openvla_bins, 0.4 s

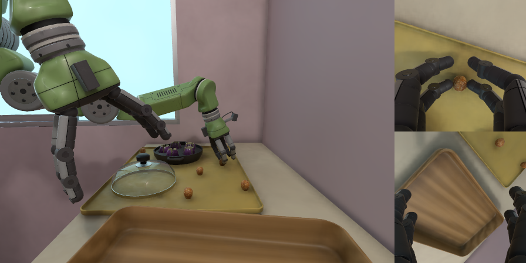R -115 37 310, 33 86 38, 67 -50 55, 126, tips 18 -74 147, 18 74 147, -18 74 147, -18 -74 147. L 105 90 744, 35 89 28, 27 19 -95, 18, tips 18 17 146, 18 -16 146, -18 -18 146, -18 18 146. Base. Camera 272, -2 -98 -20

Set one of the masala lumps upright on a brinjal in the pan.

128 128 128 128 128 128 255 128 128 128 128 128 128 128 128 128 128 128 128 128 128 128 128 128 128 0 128 122 125 128 138 124 128 139 124 128 116 124 128 128 128
